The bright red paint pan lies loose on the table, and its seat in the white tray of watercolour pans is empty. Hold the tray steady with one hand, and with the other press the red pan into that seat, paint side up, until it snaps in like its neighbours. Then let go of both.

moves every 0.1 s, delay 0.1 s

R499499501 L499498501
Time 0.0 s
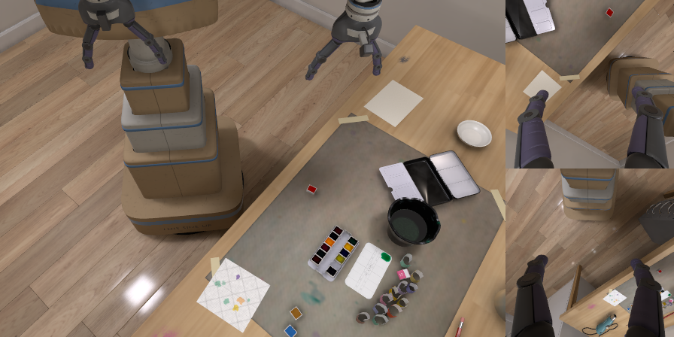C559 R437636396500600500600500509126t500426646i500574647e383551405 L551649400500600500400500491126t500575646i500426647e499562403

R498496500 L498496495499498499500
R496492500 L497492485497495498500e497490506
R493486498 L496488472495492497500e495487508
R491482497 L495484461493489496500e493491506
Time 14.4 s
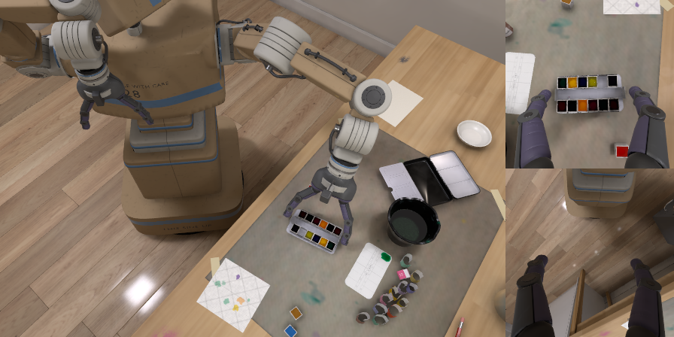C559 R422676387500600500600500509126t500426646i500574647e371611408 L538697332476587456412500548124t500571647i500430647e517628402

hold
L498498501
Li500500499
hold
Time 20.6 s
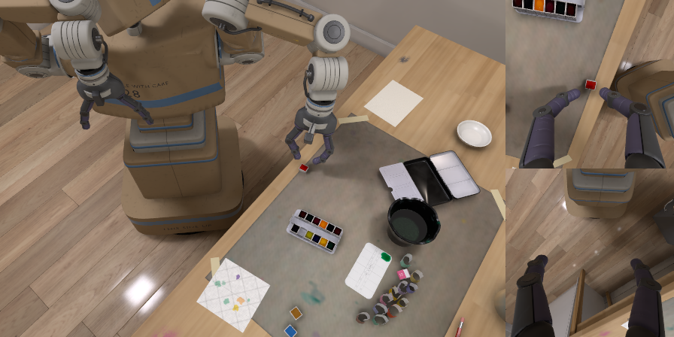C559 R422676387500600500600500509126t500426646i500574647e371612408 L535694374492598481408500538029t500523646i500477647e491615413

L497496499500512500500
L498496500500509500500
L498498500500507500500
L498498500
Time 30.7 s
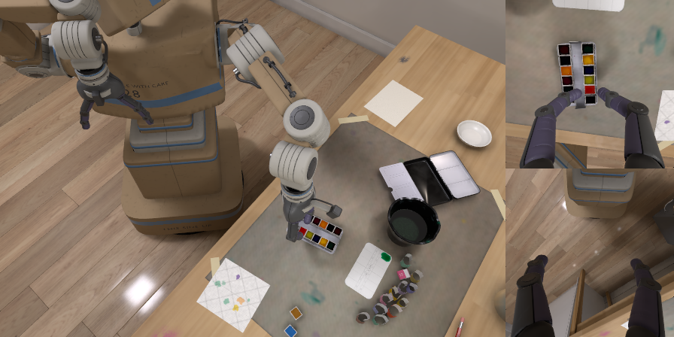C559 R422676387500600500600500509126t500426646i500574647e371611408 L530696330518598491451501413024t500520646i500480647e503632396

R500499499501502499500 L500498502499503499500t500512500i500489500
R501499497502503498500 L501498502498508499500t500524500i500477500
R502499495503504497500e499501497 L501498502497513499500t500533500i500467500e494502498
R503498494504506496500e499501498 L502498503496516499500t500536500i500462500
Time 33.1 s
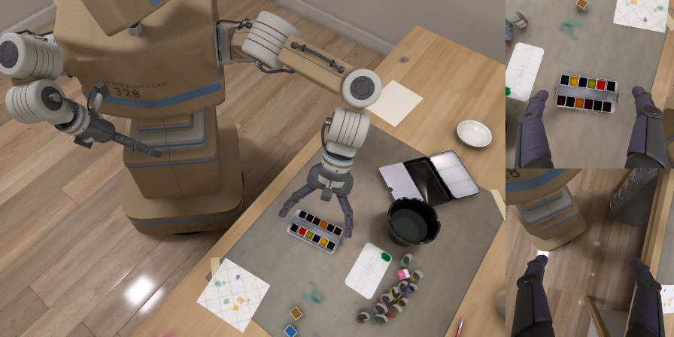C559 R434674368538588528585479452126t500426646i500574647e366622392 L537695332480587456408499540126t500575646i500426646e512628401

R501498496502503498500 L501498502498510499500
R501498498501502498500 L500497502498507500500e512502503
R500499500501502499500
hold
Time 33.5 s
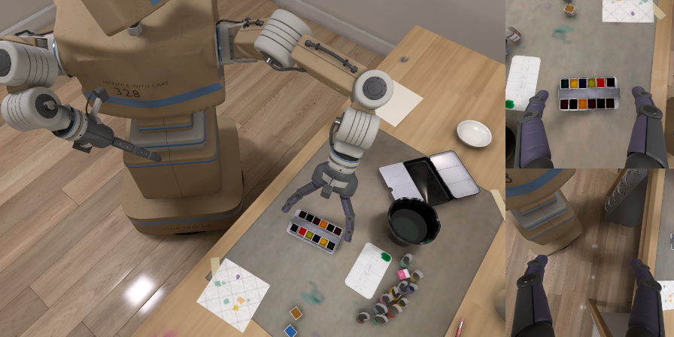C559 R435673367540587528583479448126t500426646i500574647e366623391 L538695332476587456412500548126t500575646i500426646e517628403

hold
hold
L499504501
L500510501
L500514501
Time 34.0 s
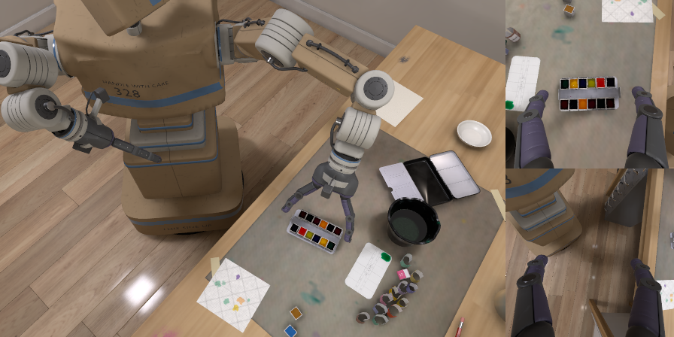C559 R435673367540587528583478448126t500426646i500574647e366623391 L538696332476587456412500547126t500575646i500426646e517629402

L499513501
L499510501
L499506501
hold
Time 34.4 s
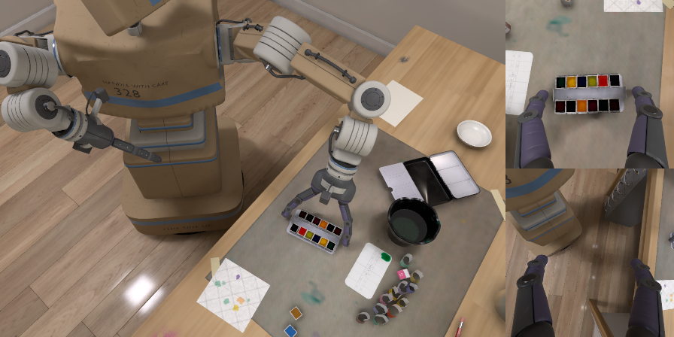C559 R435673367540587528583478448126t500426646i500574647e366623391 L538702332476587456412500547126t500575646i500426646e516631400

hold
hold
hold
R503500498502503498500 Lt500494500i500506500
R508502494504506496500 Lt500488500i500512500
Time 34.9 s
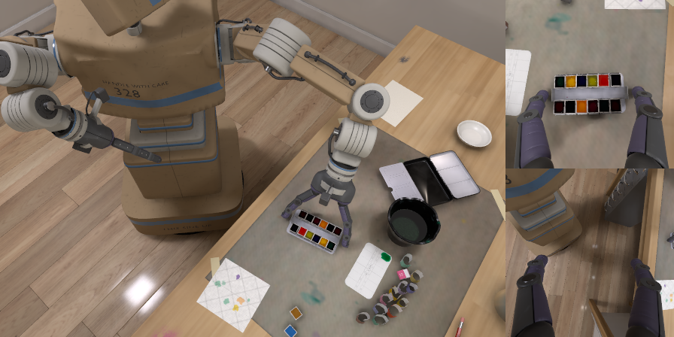C559 R435673367542586528582478447126t500426646i500574647e366624390 L538702332476587456412500547126t500573646i500427647e516631400

R513503491506509495500 Lt500488500i500512500
R517504488508511494500 Lt500499500i500503501
R520504486509513493500 Lt500497502i500509503
R520505486509513492500 Lt500492503i500517504
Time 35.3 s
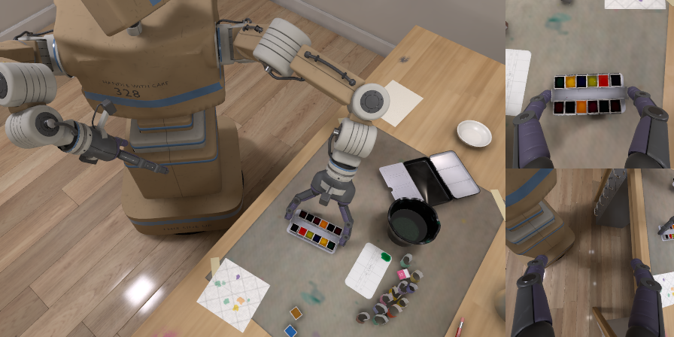C559 R443675361553579530571479432126t500426646i500574647e368631384 L538702332476587456412500547116t500567646i500434647e516631400

R520505486509513492500 L497497501t500489503i500517504
R520505485509514492500 L493496500500501499500t500487502i500517502
R521504486509514492500 L486496497500502499500
R520504487509513492500 L477496494500504500500i500517502
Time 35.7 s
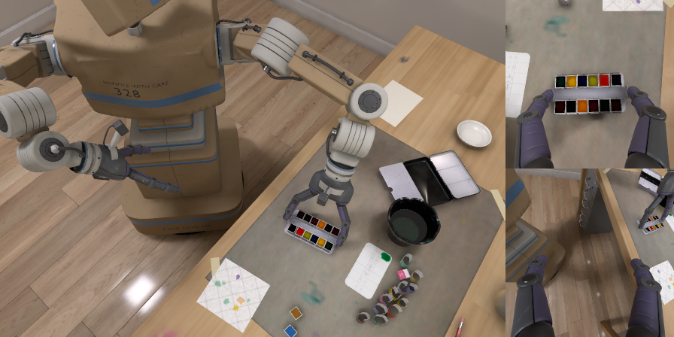C559 R454678354568567529551483416126t500426646i500574647e369641379 L534701331476587457413500549114t500566647i500435647e514630400

R520505486509514492500 L467497491500505500500
R520505486508514492500 L461498489500506500500i500518503
R520504486508514492500 L457498488500507500500e484503495
R521504487509513492500 L458498488499507500500
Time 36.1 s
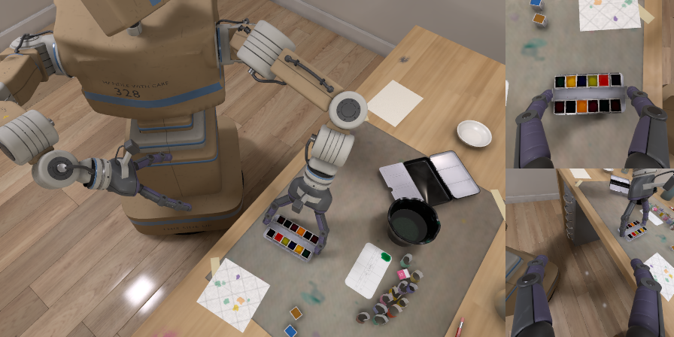C559 R463680347580556522532491406126t500426646i500574647e370651374 L517701325472587459418500557114t500566647i500435647e506631398

R521504487509513492500 L462498489499506500500
R520505486509513492500 L466498490500505500500
R521506486509514492500 L471499492500504501500
R522506487509514492500 L477500494500503501500
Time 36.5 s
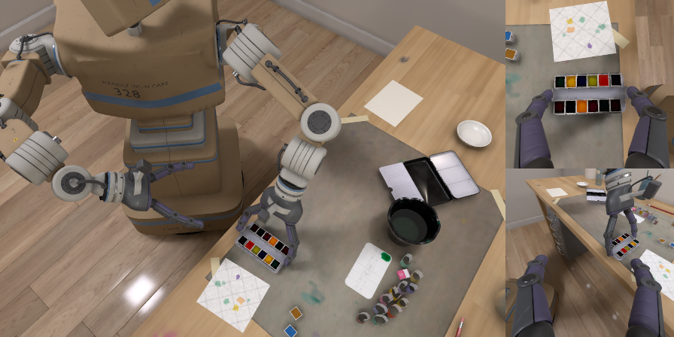C559 R473682340589544512513502401126t500426646i500574647e372661372 L504701321469587461422500563114t500566647i500435647e500632396

R524507487509514492500 L487501497500502500500
R526511488508513493500 L494502500
R525515492506510495500 L498501501
R523518496503506496500
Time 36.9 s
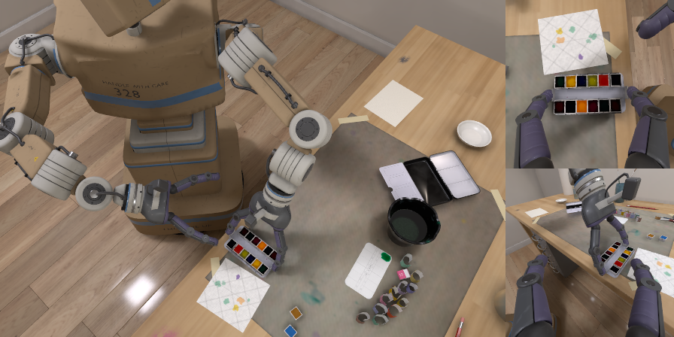C559 R484688335594535502497513401126t500426646i500574647e378671372 L502702320468587462423500563114t500566647i500435647e499633395

R517516498501503498500
R511512500
R505506502
hold
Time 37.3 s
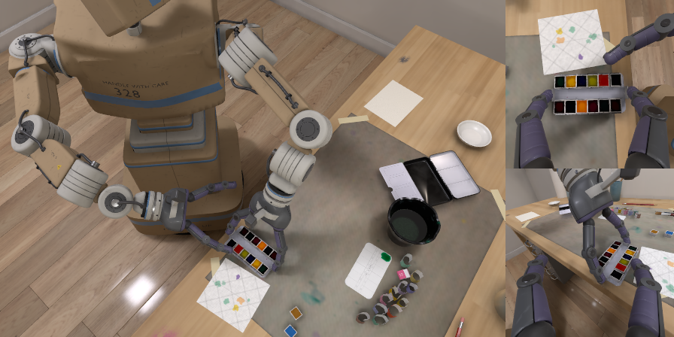C559 R489693334594534501496513401126t500426646i500574647e383673374 L502702320468587462423500563114t500566647i500435647e499633395

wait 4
R498498502
hold
R498498502
hold
hold
R503500506
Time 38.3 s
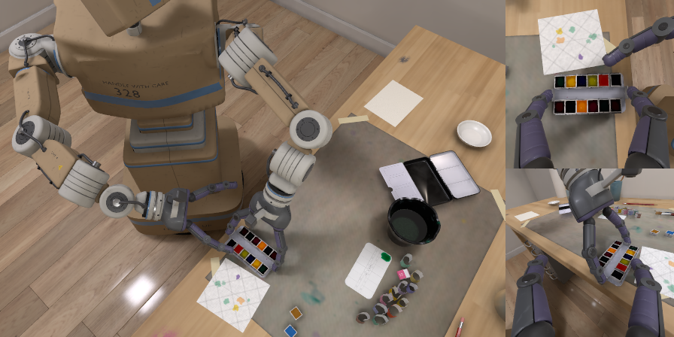C559 R489693334594534500496513401126t500426646i500574647e383674374 L502702320468587462423500563114t500566647i500435647e499633395

R507503509
R509507511
R507508510
R504507507
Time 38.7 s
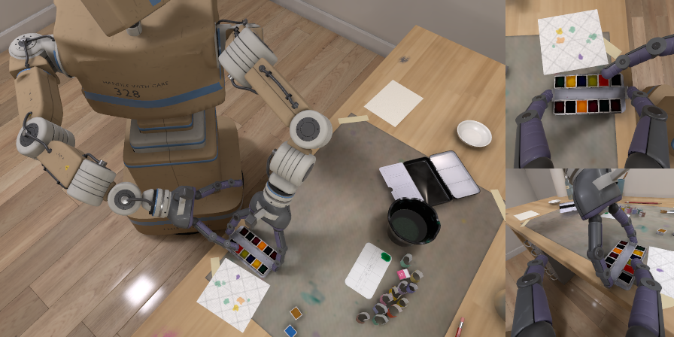C559 R492695338594534500496513401126t500426646i500574647e384676374 L502702320468587462423500563114t500566647i500435647e499633395

R501506503
R499504501
R499504501
R499504502
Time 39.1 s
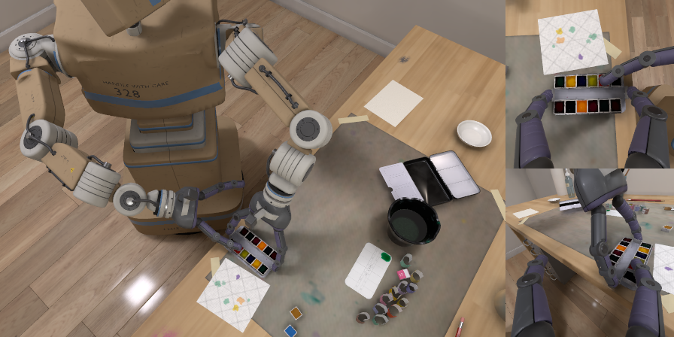C559 R493698338594534501496513401126t500426646i500574647e385678375 L502702320468587462423500563114t500566647i500435647e499633395

R499504502
R498505501
R498506501
R498506502
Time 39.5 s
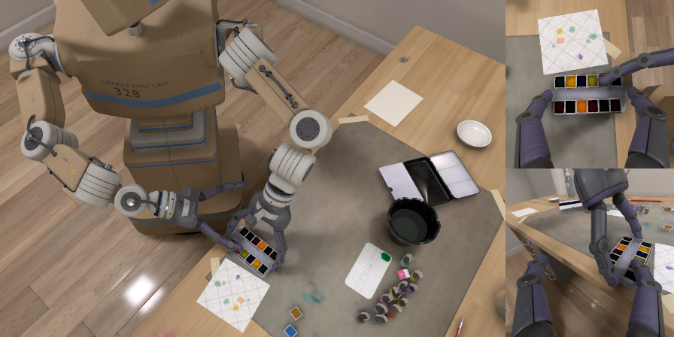C559 R493699338594533500496511401126t500426646i500573647e385679375 L502702320468587462423500563114t500565647i500435647e499633395

R499505502
R499501502
R498497502
R498493502i500501500
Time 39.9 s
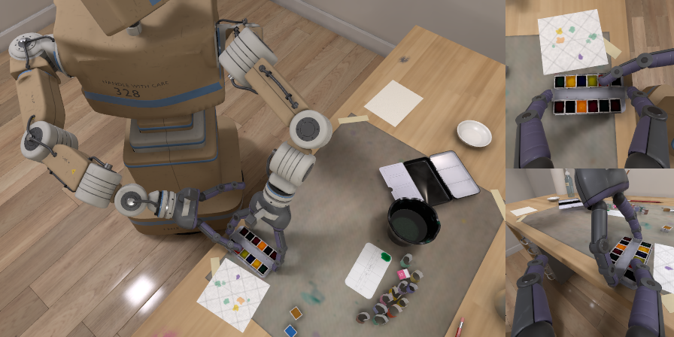C559 R493699338594534500496511401126t500426646i500573647e385679375 L502702320468587462423500563114t500566647i500435647e499633395

R498490501
R494486498
R489484495
R488487494
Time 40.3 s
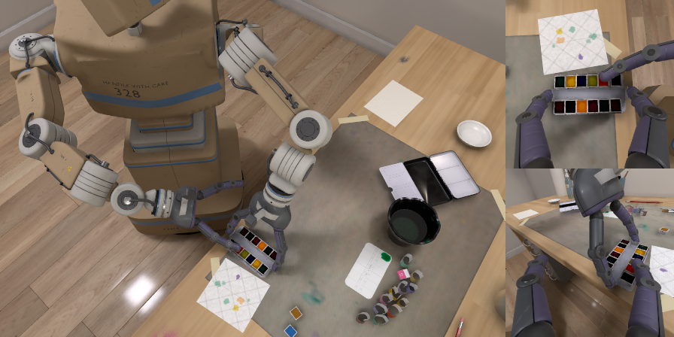C559 R491694336594534500496513401126t500426646i500575647e384675374 L502702320468587462423500563114t500566647i500435647e499633395

R490491495
R493495497
hold
hold
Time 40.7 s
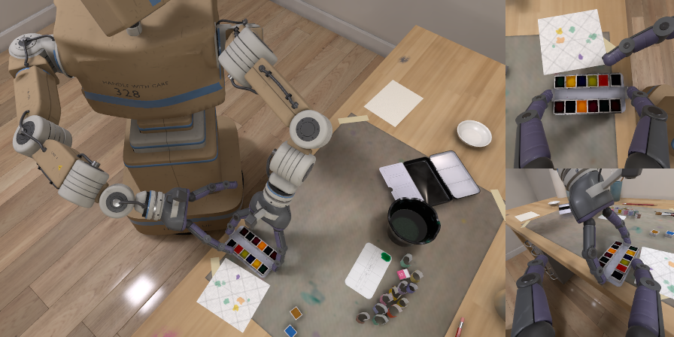C559 R489692334594534501496513401126t500426646i500575647e383674374 L502702320468587462423500563114t500566647i500435647e499633395

hold
R494493502
R488487502
R481479502
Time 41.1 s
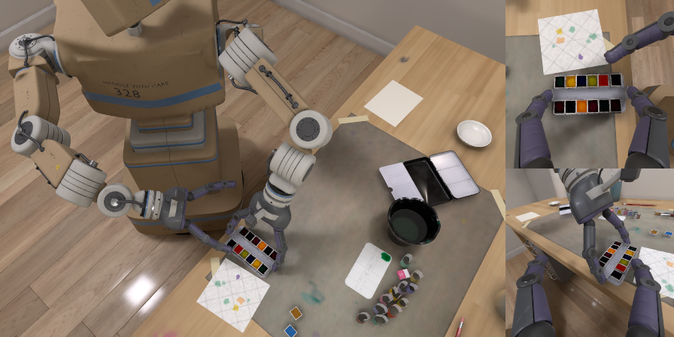C559 R487690334594534500496513401126t500426646i500575647e381673373 L502702320468587462423500563114t500566647i500435647e499633395

R477472502
R474466502 L500498501500499500500
R474464502e486485498 L502497501500497500500
R476466502e492486500 L505496502499494500500
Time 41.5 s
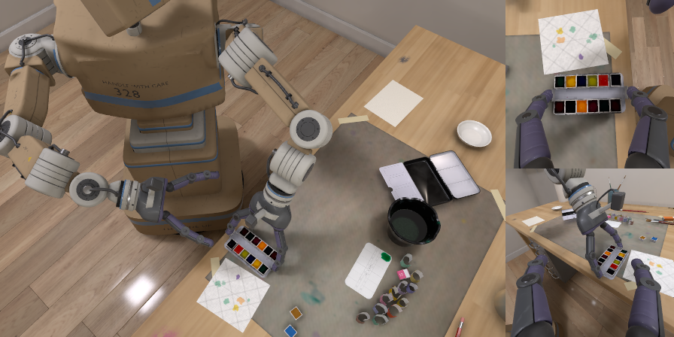C559 R477677334594534500495513401126t500426646i500575647e373669371 L502702320469587461422500562114t500566647i500435647e499633395

R479471502e494485500 L508495502499490500500
R484478503e496487500 L513496502500486499500
R488484502 L516498501500482499500
R494491502 L516498501500481500500e488501500
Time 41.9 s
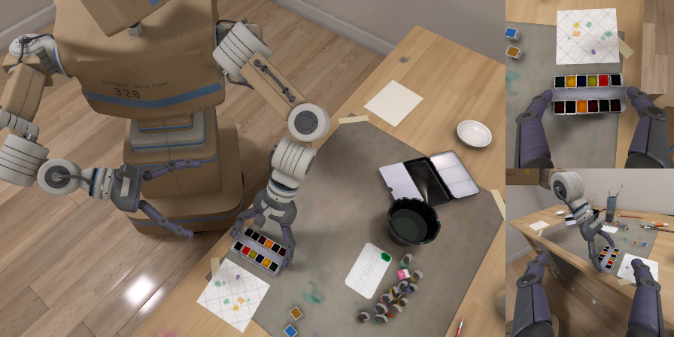C559 R470668334594534500496513401126t500426646i500575647e370664371 L508701320477587455411500546114t500566647i500435647e495630397

L517498501500481500500
L516498501500481500500
L517498501500481499500
L517498501500481499500
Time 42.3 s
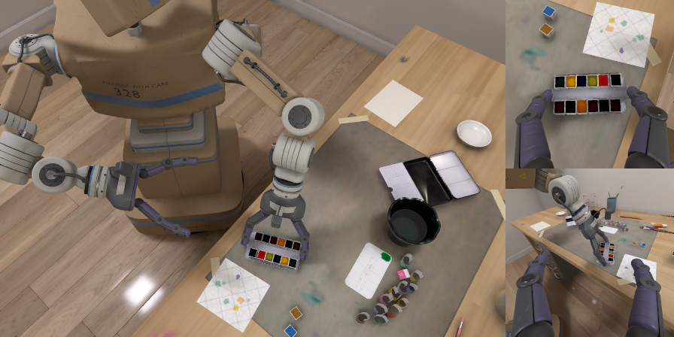C559 R469667334594534501496513401126t500426646i500575647e370664371 L517701320492587451401500516114t500566647i500435647e490630398

L516498500500481500500
L517498500500481500500
L517498500500481499500
L517499501500481499500
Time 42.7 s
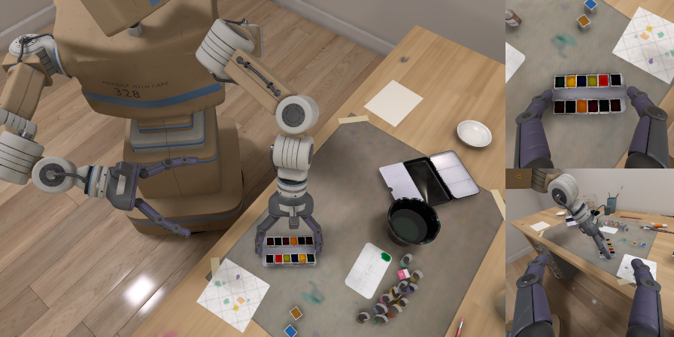C559 R470667334594534501496513401126t500426646i500575647e370664371 L524701319506587451401500487114t500566647i500435647e487630398

L517499501500481500500
L517498500500481500500
L516498500500481499500
L516498500499481499500e503504496
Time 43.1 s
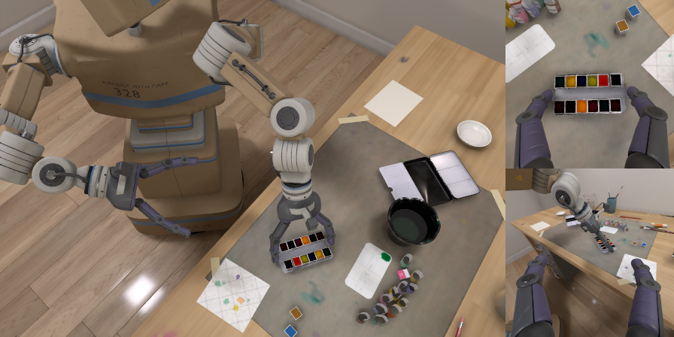C559 R470667334594534501496513401126t500426646i500575647e370664371 L531701319518587454407500463114t500566647i500435647e486632397

L517498500499481499500
L518498500500481500500
L517499500500482500500
L516498499500483500500
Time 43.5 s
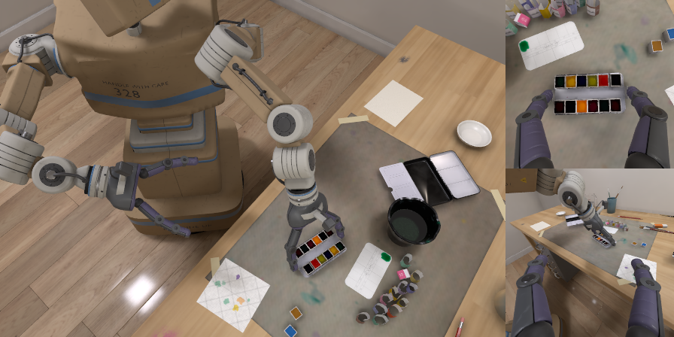C559 R470667334594534500496513401126t500426646i500575647e370664371 L540701319531587461423500437114t500566647i500435647e488633396

L514498500500484499500
L512499501500487499500
L509500501500490500500
L505501500499494500500
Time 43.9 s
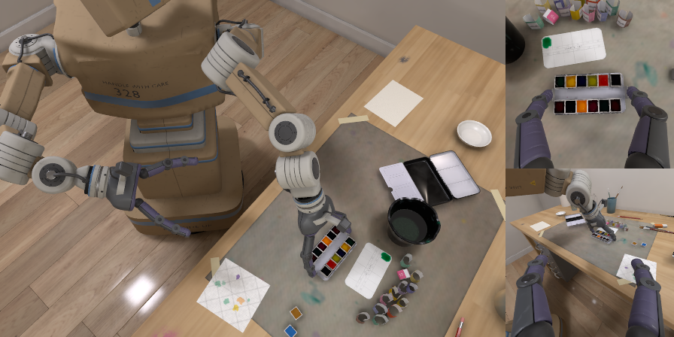C559 R469667334594534500496513401126t500426646i500575647e370664371 L545701319537587467434500425114t500566647i500435647e491635394

L503501500499497499500
hold
L499499502
hold
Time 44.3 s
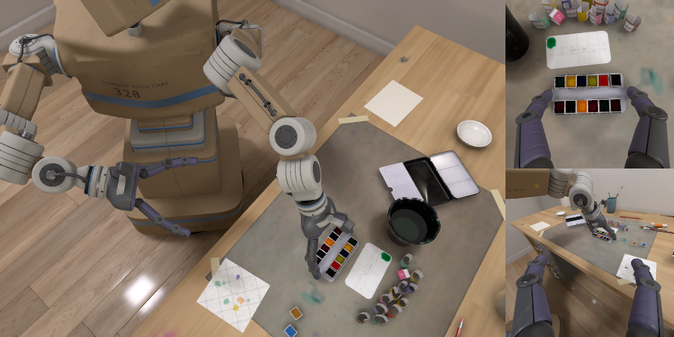C559 R469667334594534501496513401126t500426646i500575647e370664371 L546702318539586468436500423114t500566647i500435647e491636394

hold
hold
L499499501501500500500t500491501i500514502
Lt500497501i500505501
Lt500501500i500499500
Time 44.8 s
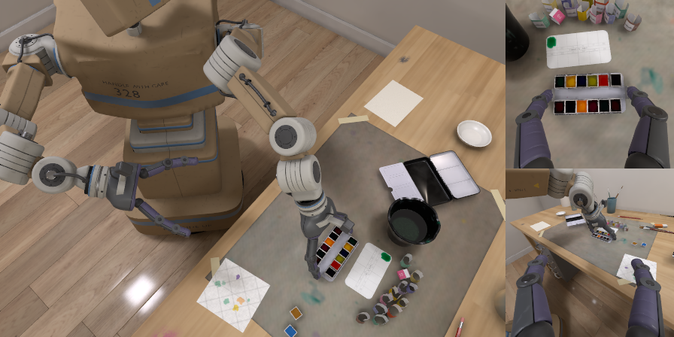C559 R470667334594534501496513401126t500426646i500575647e370664371 L546702318539586468436500423115t500566646i500435647e491636394

L499499501500500500500t500503500i500497500
Lt500505500i500495500
Lt500508500i500493500
Lt500506500i500495500
hold
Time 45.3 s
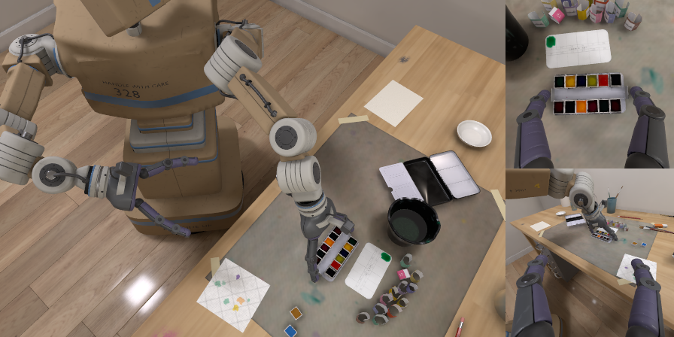C559 R469667334594534501496513401126t500426646i500575647e370664371 L546702318539587468437500423126t500575646i500426647e491636393

L500497502
L500493502t500499500
L499488502
L498479502
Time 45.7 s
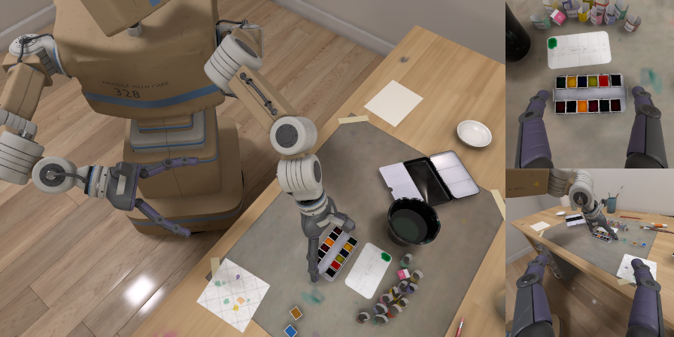C559 R470667334594534501496513401126t500426646i500575647e370664371 L546700318539587468436500423126t500574646i500426647e492635394

L497471503
L495464505
L492462506
L493465507e508494504
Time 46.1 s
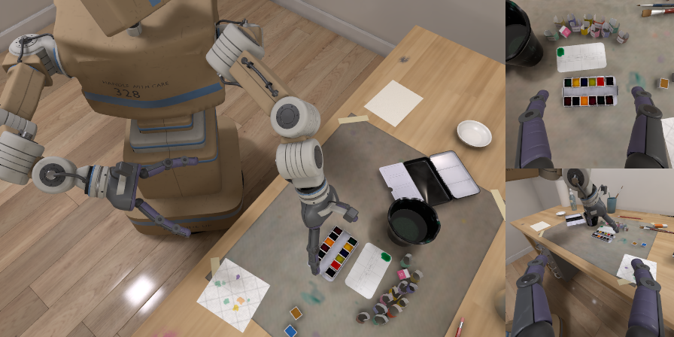C559 R470667334594534501496513401126t500426646i500575647e370664371 L544686320539586468436500423126t500574646i500426647e493630398

L494470507
L495477505
L496483504
L497491503
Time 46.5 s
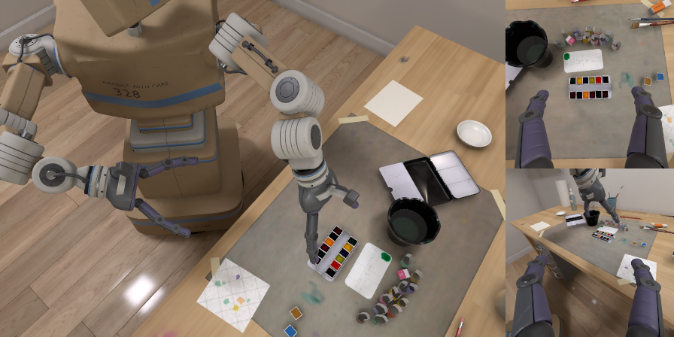C559 R469667334594534501496513401126t500426646i500575647e370664371 L542676321539586468437500423126t500574646i500426647e495627400

L499496502
hold
hold
L499499502
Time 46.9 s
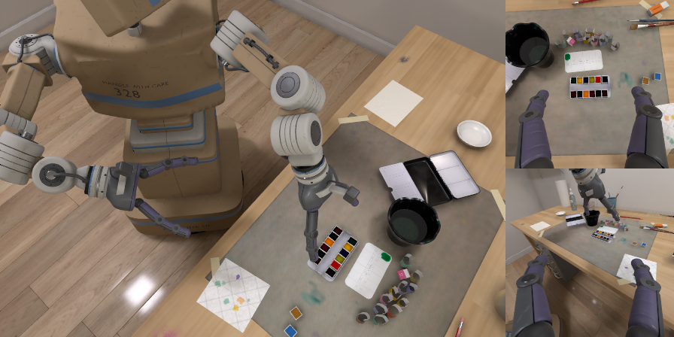C559 R470667334594534501496513401126t500426646i500575647e370664371 L542676321539587468436500423126t500574646i500426647e495627400

hold
hold
hold
hold
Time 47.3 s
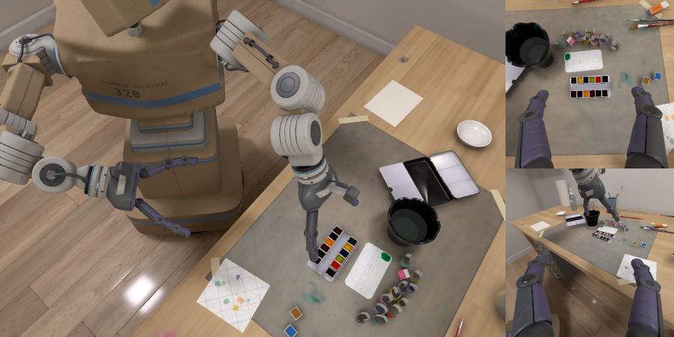C559 R470667334594534501496513401126t500426646i500575647e370664371 L542676322539587468436500423126t500574646i500426647e495627400

hold
hold
hold
hold
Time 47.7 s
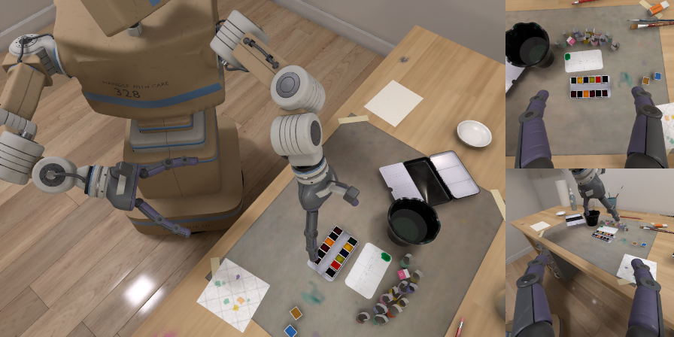C559 R470667334594534501496513401126t500426646i500575647e370664371 L542676322539587468436500423126t500574646i500426647e495627400

done
